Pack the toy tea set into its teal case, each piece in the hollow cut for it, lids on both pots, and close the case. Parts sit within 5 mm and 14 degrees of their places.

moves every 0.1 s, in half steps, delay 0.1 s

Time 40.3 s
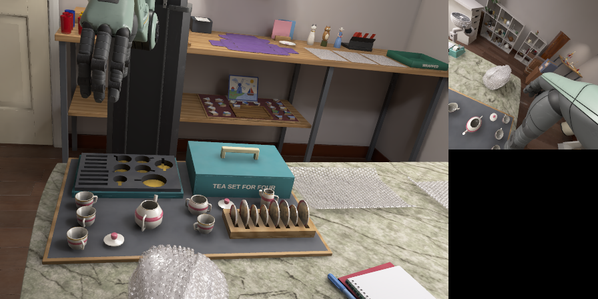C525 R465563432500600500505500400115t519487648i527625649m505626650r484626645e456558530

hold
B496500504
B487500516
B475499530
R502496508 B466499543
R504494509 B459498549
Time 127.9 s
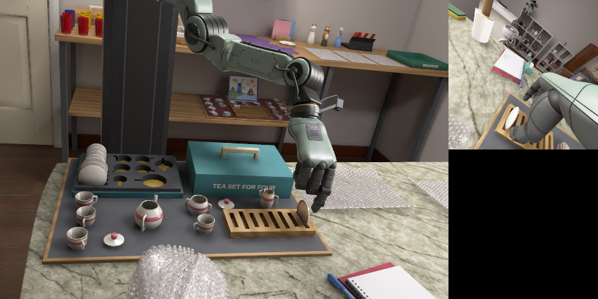C525 R568618450500600500520500402047t519511649i519601650m508552589r487548580e500557542

R499500497
hold
R500498500
hold
hold
R500508500
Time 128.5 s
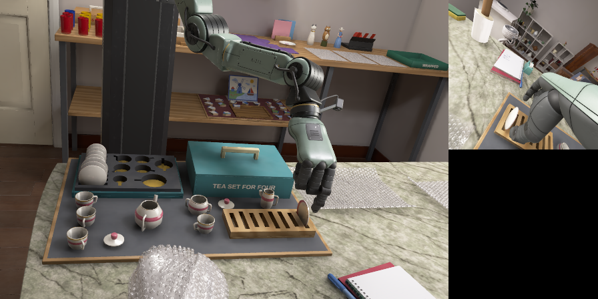C525 R568618449500600500520500402047t519511649i519601650m508552589r487548580e500557542

R500516500
R500524500
R500532500501498498500
R500536500
R500534500
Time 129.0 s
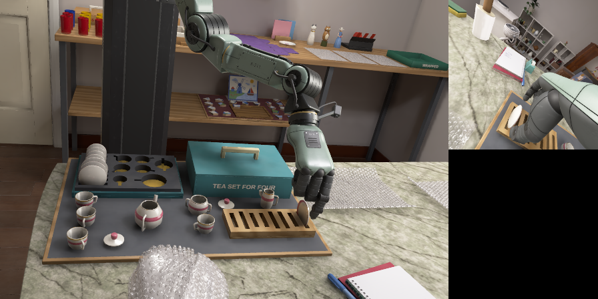C525 R568623449500600501521501402047t519511649i519601650m508552589r487548580e500557541

R500526500
R500518500
R499508502
hold
hold
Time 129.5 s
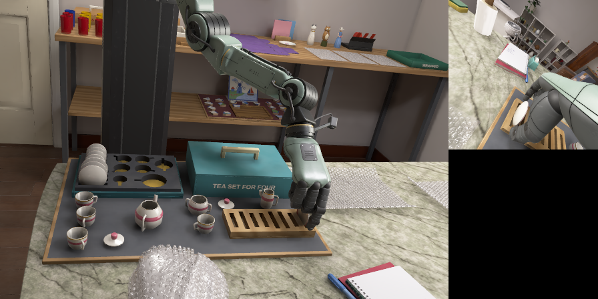C525 R568630449500600501521501402047t519511649i519601650m508552589r487548580e501556541

hold
Rt500502500i500499500
Rt500506500i500496500
hold
Rt500505500i500496500
Rt500504500i500495500
Rt500504500i500495500
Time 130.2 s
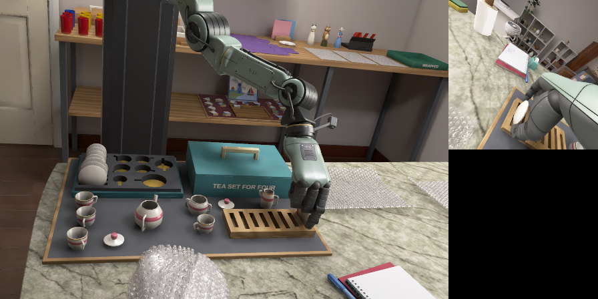C525 R568630450500600501521500402039t519516649i519597650m508552589r487548580e501556541

Rt501500500i500499500
Rt501504500i501496500m500500499r500500499
Rt500508499i501492499m500500496r500500497
Rt500511499i501490499r500500496
Rt500510499m500500496
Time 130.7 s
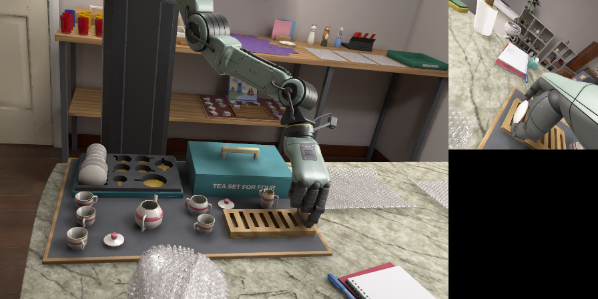C525 R568630450500600501521500402036t520518649i519594650m508552587r487549578e501556541

R500492500t500511499i501489499m500500496r500500497
R498480499m500500496r500500497
R493464501500504500500m500500496r500500497
R482452503500508500500m500500496r500501497
R461444508500514500500
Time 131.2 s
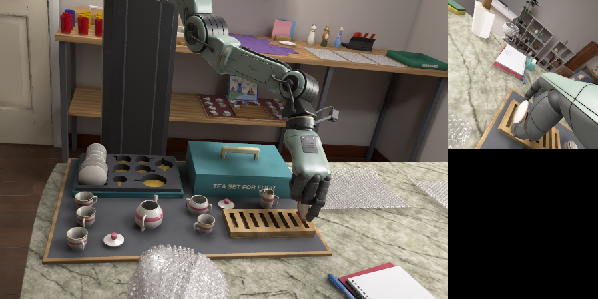C525 R566622450501600500518500402036t519518649i519593650m508552580r487549572e499558543

R438444513500522500500i501490499m500501497r500501497
R419448516499528502500
R407458518501534503500t501512499m500501498r500501497
R402474518502536501500
R401488517502536501500
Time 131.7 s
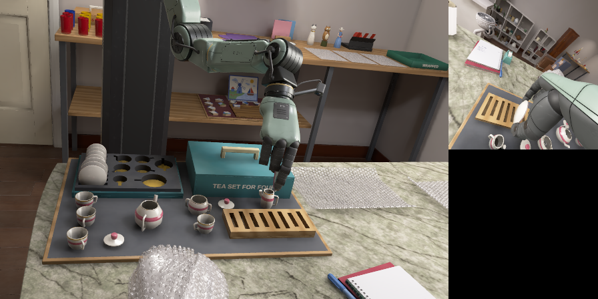C525 R547610454501600499494499400036t519518649i519593650m508554576r487550568e491566549

R400498519502536501500t501511499r500501499
R400502519501536503500
R401502520502536504500
R401502520502536501500
R401502517501536503500
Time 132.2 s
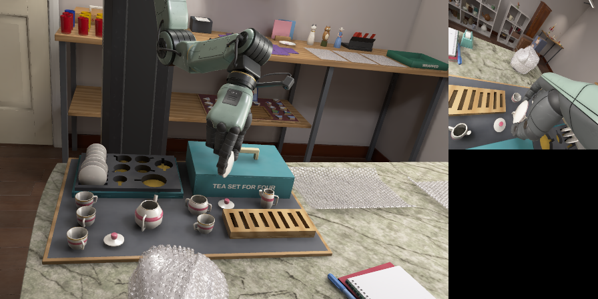C525 R519609459501600499460500408036t519518649i519593650m508554576r487551567e480573557

R401502517501538503500
R400502519502538501500
R401502520502536501500
R401500520501536503500
R401500520501536503500
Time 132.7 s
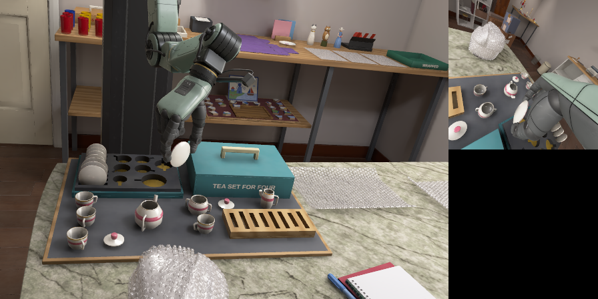C525 R489609465501600499429500430036t519518649i519593650m508554576r487551567e470578563

R400502519501536503500
R401502517501536503500
R401502517502536501500
R400502519502538501500
R404508519501536503500
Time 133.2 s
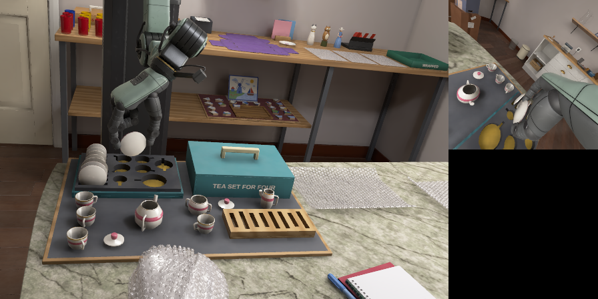C525 R464609470501600500411501455036t519518649i519593650m508554576r487551567e464579565

R412514517501532503500
R428528514501526503500
R448540510501520503500
R472548505
R489546503500504500500
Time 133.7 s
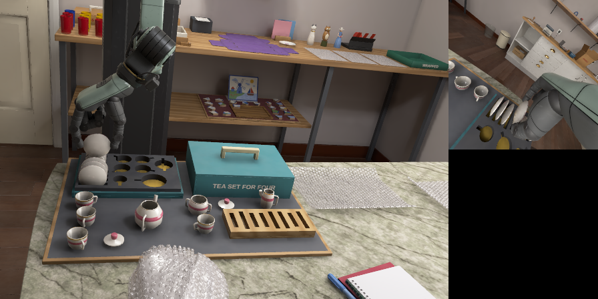C525 R445616474500600500402500479036t519518649i519593650m508554576r487551567e459580567

R497534501
R500522500
R500512500
hold
hold
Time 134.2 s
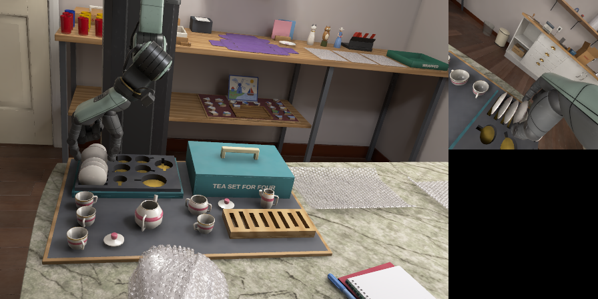C525 R444624474500600500402500479036t519518649i519593650m508554576r487551567e459580568

hold
R500504500497502501500
R501508503493502501500
R501512503
R501514503
R501518503
R498518503
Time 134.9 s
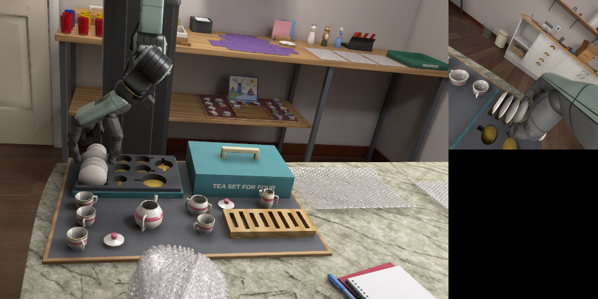C525 R444626474500600497402500480036t519518649i519593650m508554576r487551567e459581570

R499512502
R500508500
hold
hold
Rt501508499i501492499
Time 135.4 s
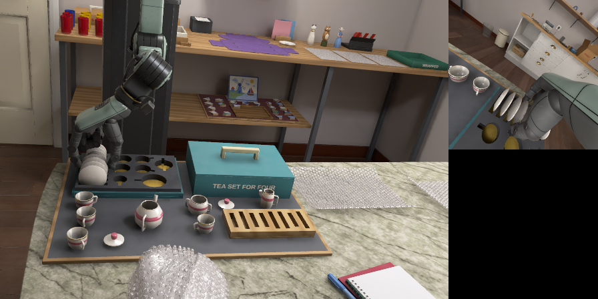C525 R444629474500600497402500480036t519518649i519593650m508554576r487551567e458581571

Rt500503500i500497500
Rt500499500i500501500
hold
Rt500499500i500501500
Rt500499500i500501500
Rt500497500i500503500
Rt500495500i500505500m500499504r500499504
Rt500497500i500504500m500499508r500499506
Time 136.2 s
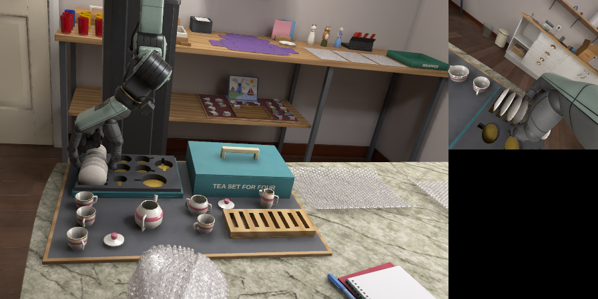C525 R444629474500600497402500480041t519515649i519596650m508554576r487551567e458581571

Rm500498509r500499506
R500498500m500500507r500499507
R500490500m500500505r500499506
R500480500m500501504r500499505
R501466498
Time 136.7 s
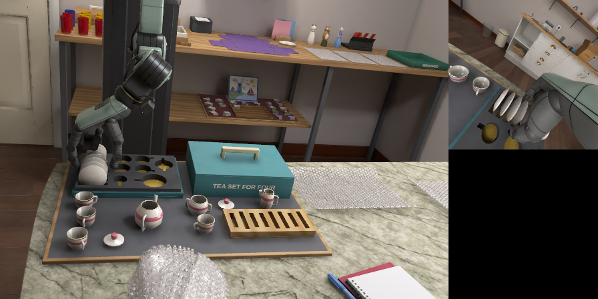C525 R444628475500600497402500480045t519512649i519600650m508552587r487549577e458581571

R502456492500498500500r500499501
R504454472500492500500
R506458448503486499500
R510472423503480499500
R512486406502474501500
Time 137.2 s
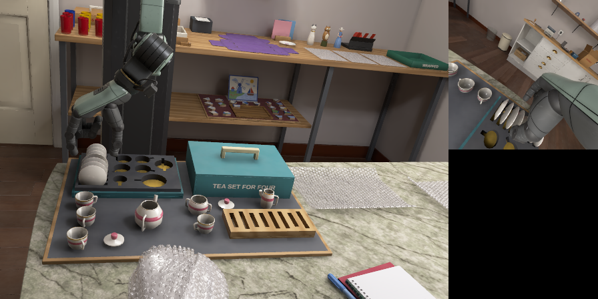C525 R445617468501600497403500474045t519512649i519600650m508553589r487548579e459579565

R514494398502472501500
R515498396500470500500
R516502394499470502500
R515504396499470502500
R514514402498472499500
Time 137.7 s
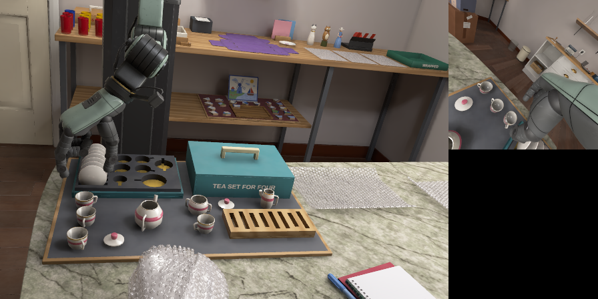C525 R449616440500600500414500450045t519512649i519600650m508553589r487548579e461571544

R513524408498474499500
R513532420497478501500
R510538434497482501500
R508538449498484499500
R504530468498490499500
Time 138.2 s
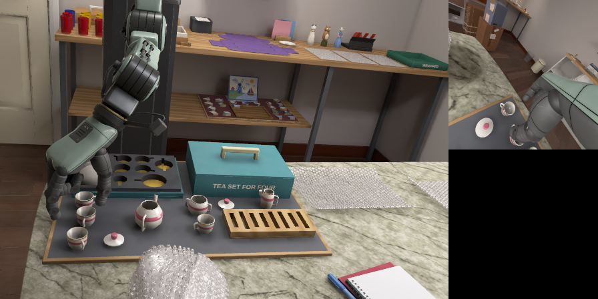C525 R452623417499600501427500431045t519512649i519600650m508553589r487548579e462558525

R501520487
R502510497
R502504501
hold
hold
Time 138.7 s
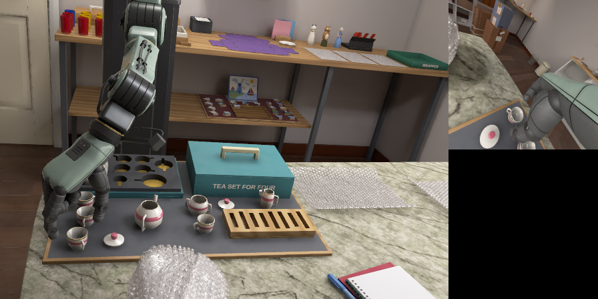C525 R453627412500600500430500428045t519512649i519600650m508553589r487548579e462553521

hold
Rt500501500i500499500
Rt500504500i500496500
Rt500508500i500492500
Rt500505500i500495500
Rt500504500i500495500
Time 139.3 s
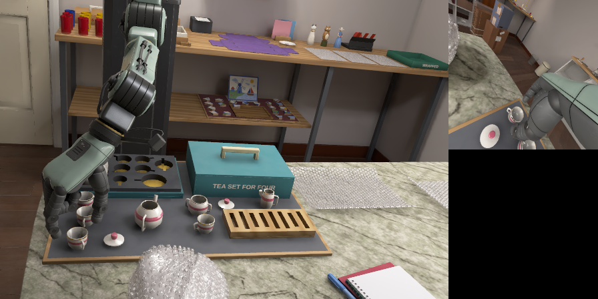C525 R453627412500600500430500428036t519518649i519594650m508553589r487548579e462554521

Rt500504500i500495500
hold
Rt500500499i500498500
Rt501504499i501494499m500500499r500500499
R500502500500498500500t500501500i500499500m499500500r500500501
R500506500i500501500r500500501
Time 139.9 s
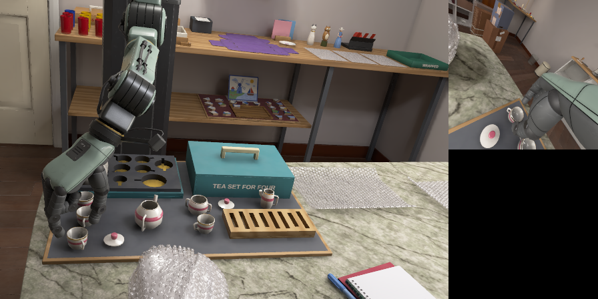C525 R453627412500600500430500428030t519522648i519588650m508553589r487548579e462554521

R500508500m500500501
R500510500
R500512500
R500512500
R500510500
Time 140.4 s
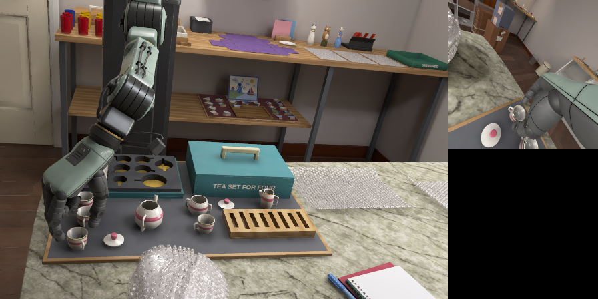C525 R453630412500600500431500428030t519522649i520589650m508553590r487548580e462553520

R500508500
hold
R500500500
hold
hold
Rt500502500i500499500
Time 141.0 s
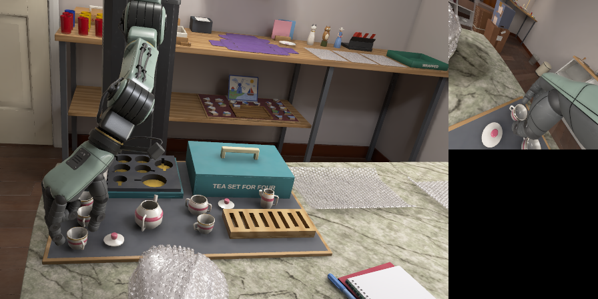C525 R453632412500600500431500428029t519523649i520589650m508553590r487548580e462552520

Rt500505500i500496500
Rt500505500i500495500
Rt500505500i500495500
Rt500504500i500495500
Rt500504500i501495500
Rt500504500i501495500
